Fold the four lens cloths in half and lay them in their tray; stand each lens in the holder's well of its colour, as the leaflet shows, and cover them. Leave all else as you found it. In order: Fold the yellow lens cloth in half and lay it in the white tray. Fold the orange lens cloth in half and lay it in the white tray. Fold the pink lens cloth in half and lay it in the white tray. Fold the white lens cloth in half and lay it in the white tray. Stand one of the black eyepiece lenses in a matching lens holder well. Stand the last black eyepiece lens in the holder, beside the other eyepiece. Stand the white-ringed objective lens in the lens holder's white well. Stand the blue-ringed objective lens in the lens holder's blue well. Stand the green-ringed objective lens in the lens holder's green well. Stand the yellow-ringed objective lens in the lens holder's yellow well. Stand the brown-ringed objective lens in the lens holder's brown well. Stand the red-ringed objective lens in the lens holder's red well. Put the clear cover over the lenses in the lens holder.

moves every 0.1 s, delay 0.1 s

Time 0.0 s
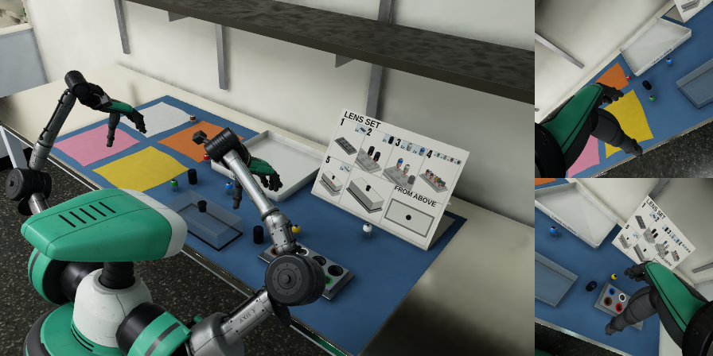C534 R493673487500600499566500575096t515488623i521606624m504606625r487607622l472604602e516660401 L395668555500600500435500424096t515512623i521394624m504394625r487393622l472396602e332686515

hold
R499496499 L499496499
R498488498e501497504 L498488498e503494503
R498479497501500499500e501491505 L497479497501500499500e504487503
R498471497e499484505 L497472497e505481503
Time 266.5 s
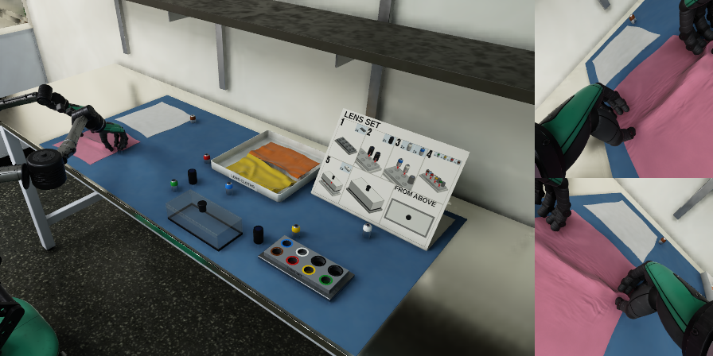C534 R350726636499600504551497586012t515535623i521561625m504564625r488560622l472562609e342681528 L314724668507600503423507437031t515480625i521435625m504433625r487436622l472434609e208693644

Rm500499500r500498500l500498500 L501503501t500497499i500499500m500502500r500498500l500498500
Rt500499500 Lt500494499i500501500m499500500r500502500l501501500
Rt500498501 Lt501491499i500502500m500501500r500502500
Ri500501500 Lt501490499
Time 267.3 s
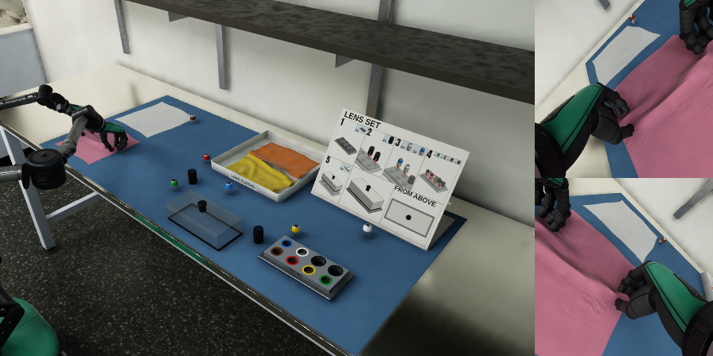C534 R350726636499600504551497586014t515533624i521561625m504563625r488557622l472559609e342681528 L315724668507600503423508437023t515474624i521437625m504434625r487438622l473436609e208693644

R501501501i500501501r500505500l500505500 L501501501498500502500i500504499
R502501502 L502501502498500502500t501492498i500503499m500502499r500502500l500502500
R502500502t500501500i500499500m500499500r500502500l501502500 L502500502499500502500t500494499i500502500m500503500r500502500l500503500
R502500502t500503499m499500500r500496500l501496500 L502500502i500502500m500502500
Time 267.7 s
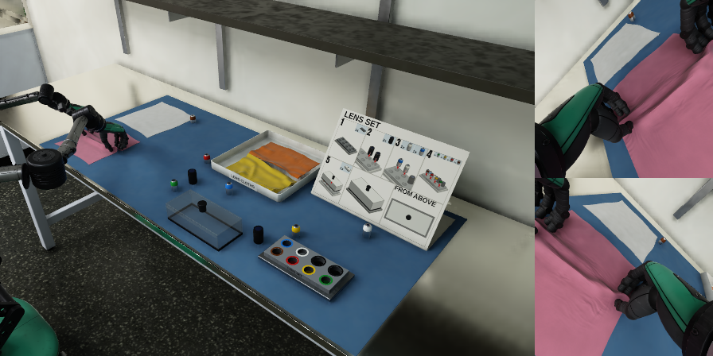C534 R351726637499600504551497586016t516531624i521562626m504562625r488562622l472564609e341681528 L315725668504600501423504437011t516466622i521442624m504437624r487442622l473439609e210693644

Rt500508498i500496499m500499500
R501501502t500509498l500497500 L501500501t500498500i500502500m500502500r500502500l500502500
L501499502i500502500
R500500501i500498499m500499499r500499500l500499500 Lt500497500i500502500m500502500r500502500l500502500
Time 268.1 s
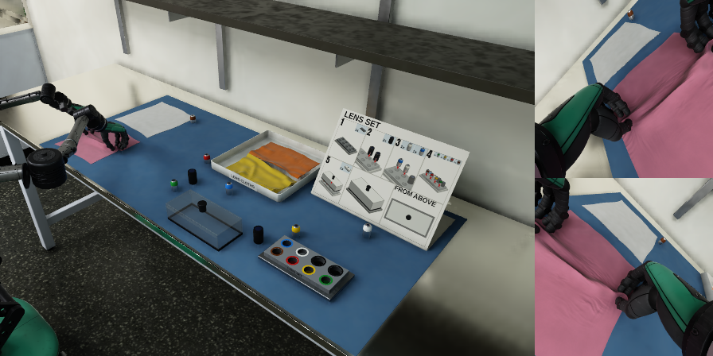C534 R351726637499600504551497586006t516539622i521559625m504561625r488557622l473559609e341681529 L316724669504600501422504437007t516464623i521444624m504440625r487444622l473442609e210692644

R500499501m500499500 L501499501i500503500m500502500r500502500l500502500
Ri500498500r500499500l500499500 Lt500497500r500502500
Ri500498500 Lt500497499i500503499m500502500r500503500l500502500
R500499500t500502500m500499500r500499500l500499500 L500500500t500496499i500504499m500502500l500502500
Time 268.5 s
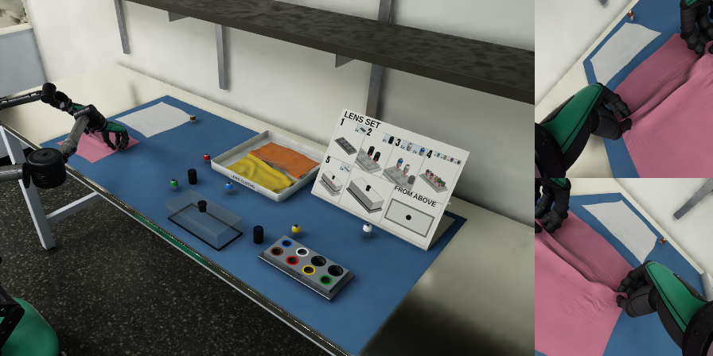C534 R351726638499600504551497586005t516539622i521558625m504560625r488556622l473558609e341681529 L316724669504600501422504437004t516463623i521445625m504441625r487446622l472444609e211692644

Rt500503500 Lm500502500r500502500l500502500
Rm500499500r500499500l500499500
R500499499t500503499i500497499m500498500r500499500l500499500 Lt500496499m500501500r500501500l500501500
Rt500503499r500498500l500498500 L500500500m500501500r500501500l500501500
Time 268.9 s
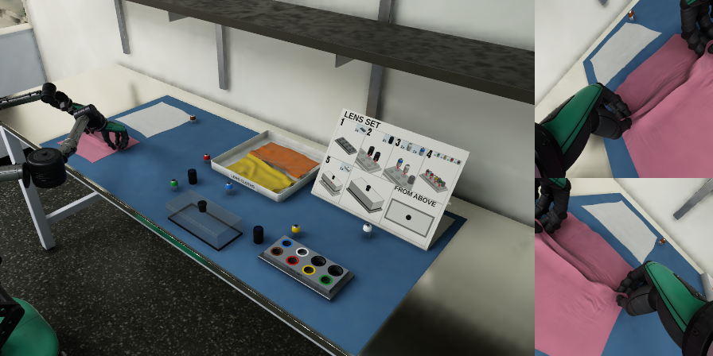C534 R351726638499600504551497586002t516541623i521557625m504559625r488555622l473557609e341680529 L316724669504600501423504437002t516462623i521446625m504444625r487448622l472446609e211692644

Li500503499
R500500500 Lt500496499i500504499m500501500r500501500l500501500
hold
Li499504499m500501500
Rt500503499 L499501500t500495499r500501500l500501500
Lm500501500
Li500504499
Lt500494498m500501499r500501500
Li500505498l500501500
hold
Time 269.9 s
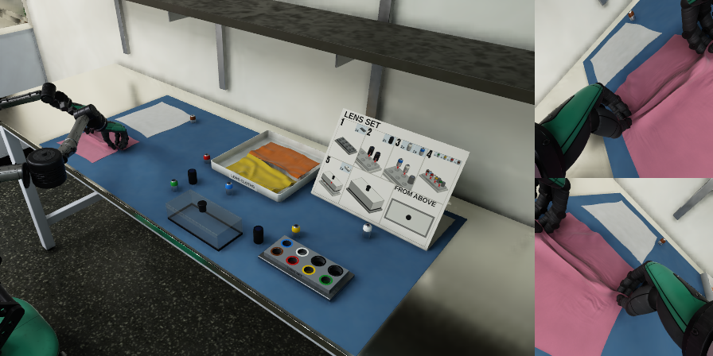C534 R351725638499600504551497586001t516541623i521556624m504558625r488554622l473556609e341680529 L316724669504600501422504437000t516461623i521446625m504446624r487451622l472449609e211692644

Lm500501500
hold
R500499500
R500498500 L499500500
hold
R500498500 L500499501
R500498500
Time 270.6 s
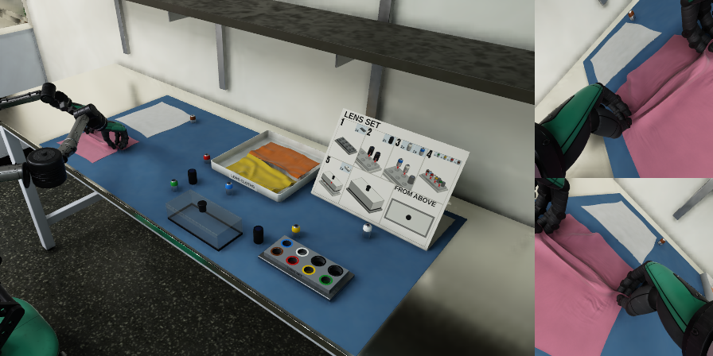C534 R351725638499600504551497586001t516541623i521556624m504558625r488554622l473556609e341680529 L316724669504600501422504437000t516461623i521446625m504446624r487451622l472449609e211692644

L500499500
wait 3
Rt501507498i499495499m500498499 Lt501490497i499508498m500502500
Rt501511496i499493498m500497499 L500499500t501487495i499509497m500503499
R499499500m500496499 L500498500t501486495i499510497
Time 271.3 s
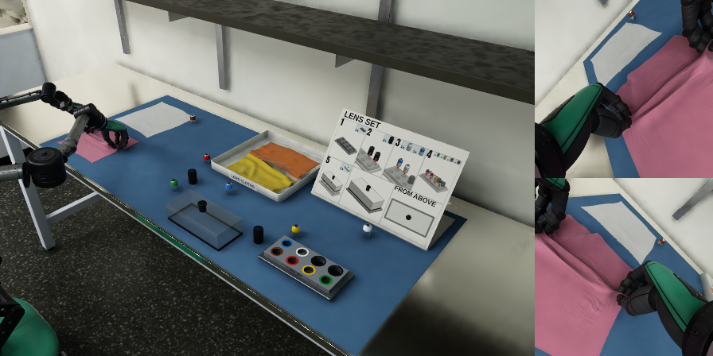C534 R351725638499600504551497586001t515542623i521556625m504558625r488554622l473556609e341680529 L316724670504600501423504437000t516461623i521447626m504448624r487451622l472449609e211692644

Rt501512496i500492498r500499500l500499500 Lt501485495i499510496r500501500l501501500
R500498499 Lm500502499
Ri500492497m500496498l500499500 Li499511496r500502500
Rt501513495i499491497m500495498r500498500l500498500 Lm500503499l500501500
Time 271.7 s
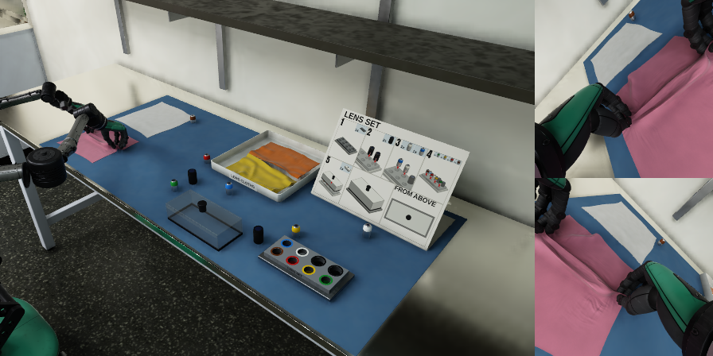C534 R351724638499600504551497586000t515541623i521556625m504557625r488553622l472555609e341680529 L316723670504600501423504437000t515460624i521446626m504448624r487452622l473450609e211692644

L499499500
R500500500 Lt501485494
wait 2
R500497500t502514495 L500498500
R500495500 L499495499
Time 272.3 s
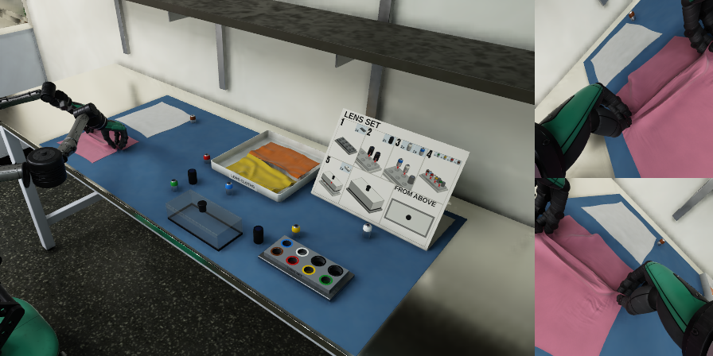C534 R351724638499600504551497586000t515541623i520556626m504557625r488551622l472553609e341680529 L316723670504600501423504437000t515460624i521447626m504448624r487453622l472451609e211692644

R500492500 L499492499
R499491499i500490496r500499500 L499491499e499493502
R499489499501500499500 L500490500
R500488499 L499488500500500499500
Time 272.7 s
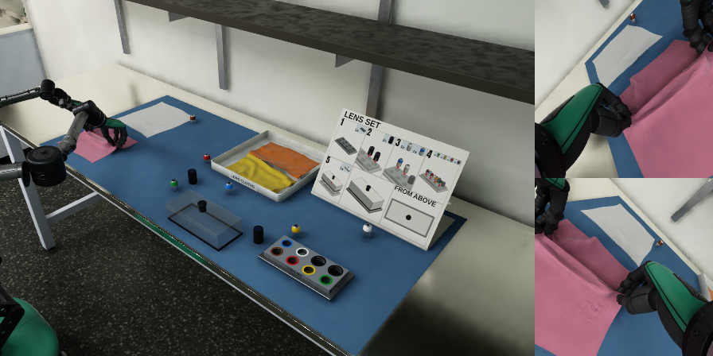C534 R351721638499600504551497586000t515542623i521556625m504557625r488551622l472553609e341679529 L316720669504600501423504437000t515460624i521447626m504448624r487453622l472451609e211690644

R500488499 L499488499
R500488499 L499488499
R499489499501500499500 L500489499
R500489500 L500489499
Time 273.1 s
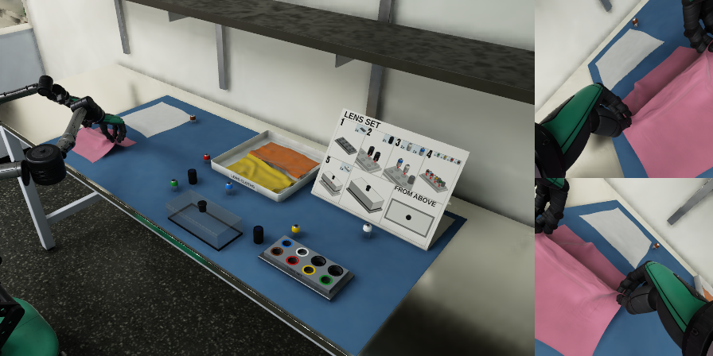C534 R351716637500600505551496586000t516542623i521556625m504557625r488551622l472553609e341677529 L315715669505600501423505437000t515460624i521447626m504448624r487453622l472451609e211688645

R500492500 L500491499
R500493500 L499493499
L499497500
L499499500501500499500
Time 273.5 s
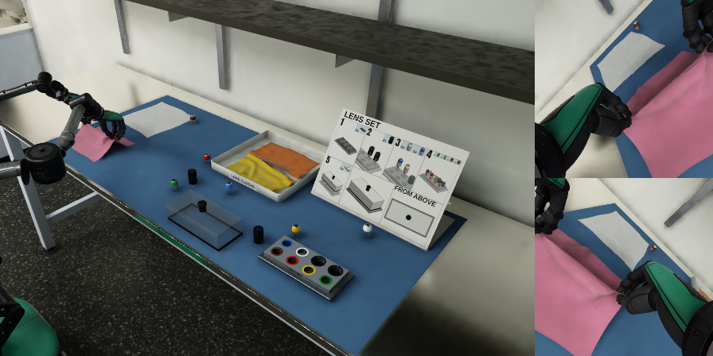C534 R351713637500600506551495586000t516542623i521556625m504557625r488551622l472553609e341676529 L315713669505600501423504437000t515460624i521447626m504448624r487453622l472451609e211687645

L500500500
L500500500500500500500
hold
hold
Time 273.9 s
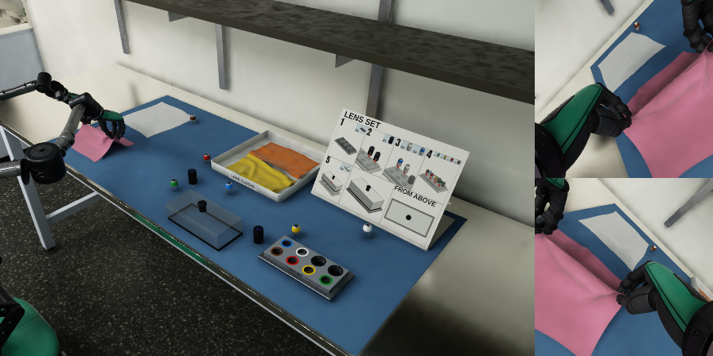C534 R351714637500600506551495586000t516542623i521556625m504557625r488551622l472553609e341676529 L315713669505600502423505437000t515460624i521447626m504448624r487453622l472451609e211687645

R500495499 L500495500
R500490499501500500500 L500490500
R500485499 L499485499501500499500
R499484499501500499500 L499483499
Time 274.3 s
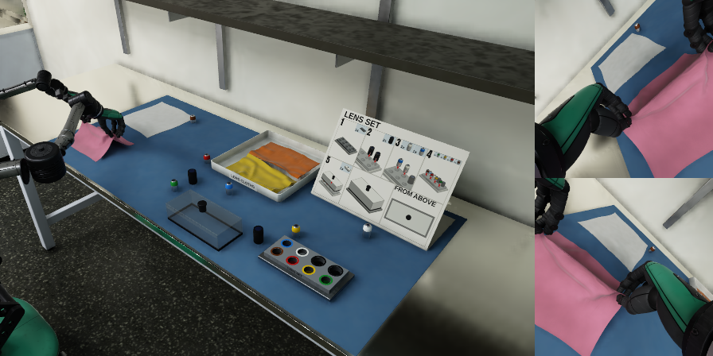C534 R351710637500600507551494586000t516542623i521556625m504557625r488551622l472553609e342675528 L315709669506600502423506437000t515460624i521447626m504448624r487453622l472451609e211686645

R499480500501500499500 L499480500501500498500
R500478500502500499500 L500479500501500498500
R501476500502500499500 L499477500501500498500
R500476499502500498500 L500475499502500498500
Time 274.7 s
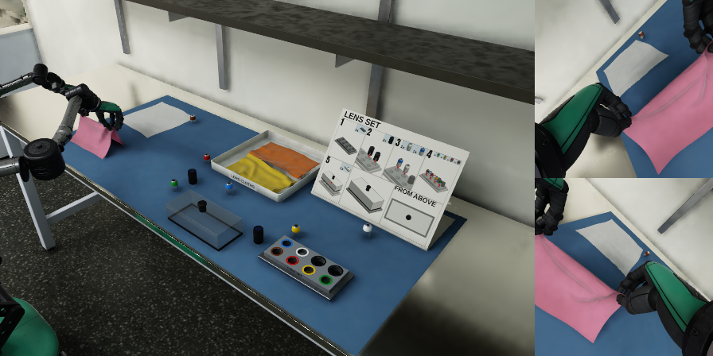C534 R351701637502600509551491586000t516542623i521556625m504557625r488550622l472553609e342672528 L315700669508600504423509437000t515460624i521447626m504448624r487453622l472451609e211684645

R500474500502500498500 L500474500502500498500
R500473500503500498500 L500474500502500498500
R501474501503500499500 L500474501502500497500e500487501
R502475501503500499500 L501475502502500497500
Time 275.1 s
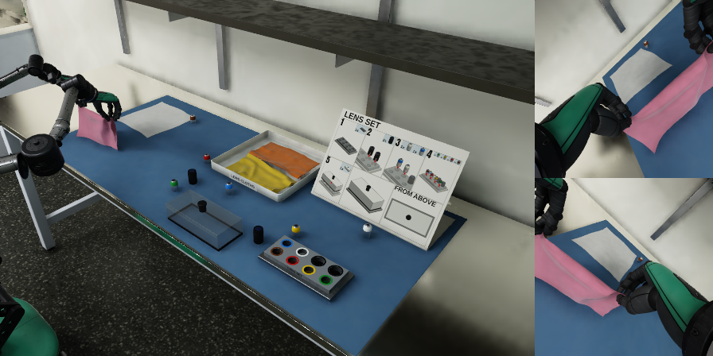C534 R352691638504599513551487585000t516542623i521556625m504557625r488550622l472553609e341668528 L316690669512599507423514437000t515460624i521447626m504448624r487453622l472451609e212679645

R502477502503500498500 L502476503502500497500
R502477503503500498500 L502478503502500497500
R502479503503500498500 L502480503502500497500
R502482502503500498500 L502482503502500498500
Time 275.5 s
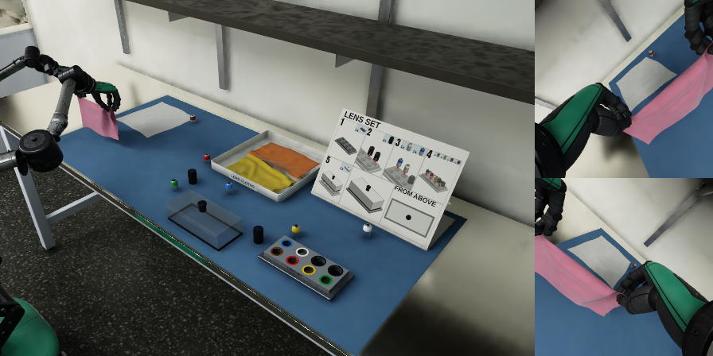C534 R353683639506598516550483585000t516542623i521556625m504557625r488550622l472553609e340665529 L317682671515598509424518438000t515460624i521447626m504448624r487453622l472451609e213676645

R502485502503500498500 L502485502502500498500
R502488501 L502488501502500498500
R501493501 L501494501
hold
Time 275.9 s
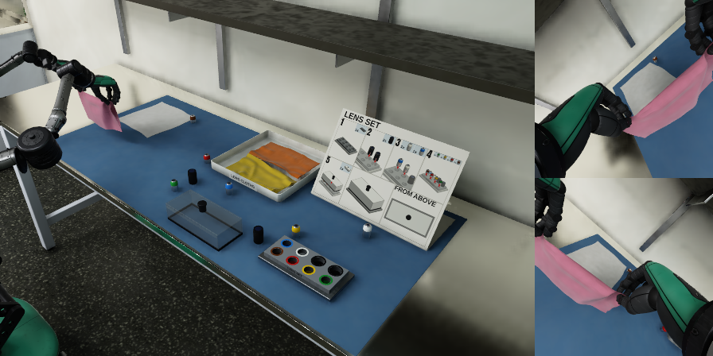C534 R353678640508598519550480584000t516542623i521556625m504557625r488550622l472553609e340664530 L318677671518598511424521438000t515460624i521447626m504448624r487453622l472451609e214674645

hold
hold
hold
hold
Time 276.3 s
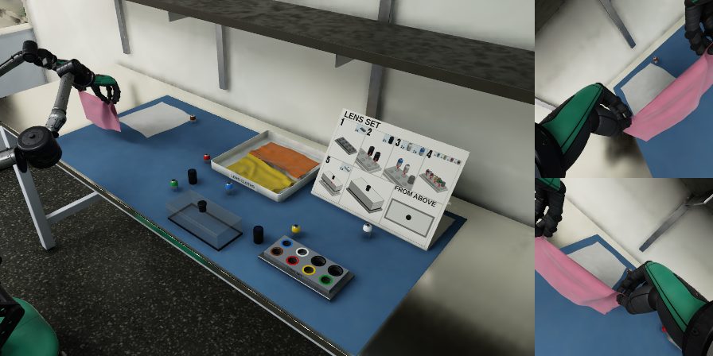C534 R353678640508598519550480584000t516542623i521556625m504557625r488550622l472553609e340664530 L318678671518598511424521438000t515460624i521447626m504448624r487453622l472451609e214674645

hold
hold
hold
hold
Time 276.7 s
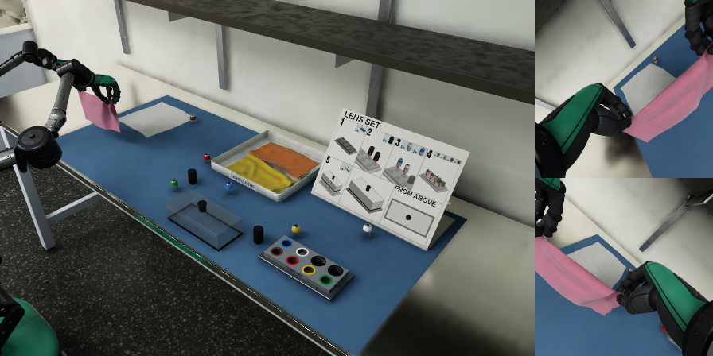C534 R353678640508598519550480584000t516542623i521556625m504557625r488550622l472553609e340664530 L318678671518598511424521438000t515460624i521447626m504448624r487453622l472451609e214674645

hold
hold
hold
hold
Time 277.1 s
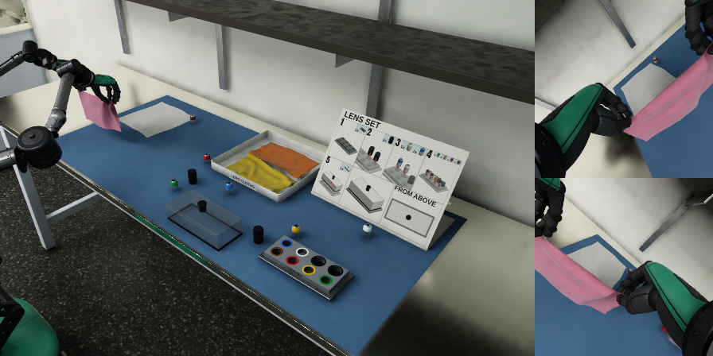C534 R353678640508598519550480584000t516542623i521556625m504557625r488550622l472553609e340664530 L318678671518598511424521438000t515460624i521447626m504448624r487453622l472451609e214674645

hold
hold
hold
B501496500
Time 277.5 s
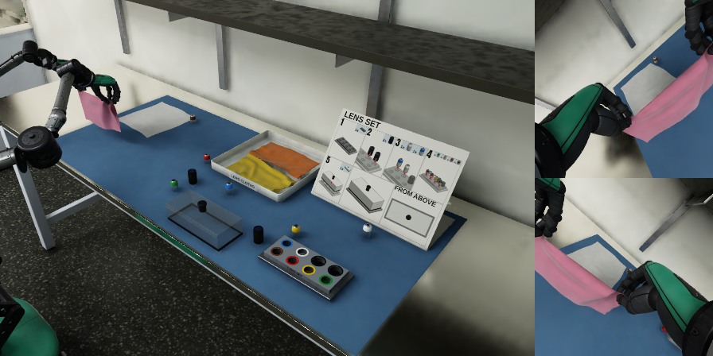C534 R353678640508598519550480584000t516542623i521556625m504557625r488550622l472553609e340664530 L318678671518598511424521438000t515460624i521447626m504448624r487453622l472451609e214674645

B503489500
B506481500
B508475500
L503500498 B510468500
